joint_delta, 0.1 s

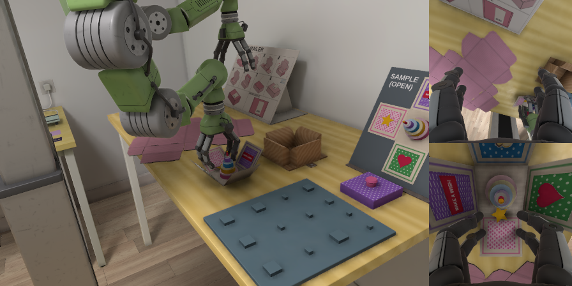R joints -40 -8 22 82 140 119 -2, 361 36 33, 0 0 -100, -100 -2 0, 57, tips 19 -37 147, 18 37 146, -18 37 146, -18 -37 147. L joints 9 9 66 34 125 142 -136, 575 273 249, 0 0 -100, 31 -95 0, 126, tips 18 74 147, 18 -74 147, -18 -74 147, -18 74 147. Torso joints 819. Base. Camera -49 -779 476, 40 83 -39, 87 -48 -10

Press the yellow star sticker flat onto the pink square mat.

R495508492492507487512500t500501500i500500500m500500500r500500500 B500500500
